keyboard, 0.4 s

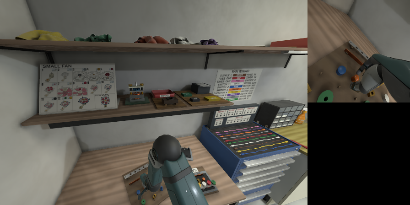R -66 840 446, 0 100 0, -47 0 88, 16, tips 15 24 125, 15 68 126, 7 43 74. Base. Camera 872, 0 39 92, 100 0 0

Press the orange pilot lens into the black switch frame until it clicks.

> r1 x13 thumb 0 9 -1 index 1 -11 -1
